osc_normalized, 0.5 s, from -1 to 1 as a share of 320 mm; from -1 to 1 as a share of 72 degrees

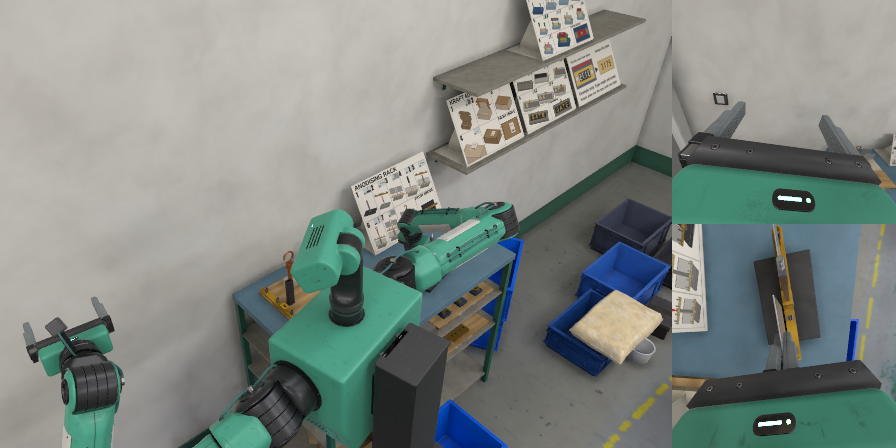R 277 -766 138, 0 -36 -93, -100 3 0, 1. L 386 439 743, 94 -34 -7, -34 -94 -1, 110. Base. Camera -490 754 1519, 48 -64 -59, -81 -59 -1

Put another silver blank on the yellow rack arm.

[-0.031, 0.008, -0.031, 0.000, 0.000, 0.000, 1.00, 0.000, 0.000, 0.000, 0.000, 0.000, 0.000, -1.00, 0.000, 0.000, 0.000]
